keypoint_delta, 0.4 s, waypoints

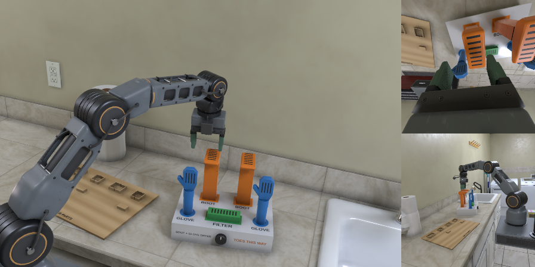R 52 535 1072, 2 100 8, 99 -1 -13, 70. Base. Camera 809, 3 42 90, 100 -6 0

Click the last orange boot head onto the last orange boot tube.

R442472446479501496518501490 B500500500
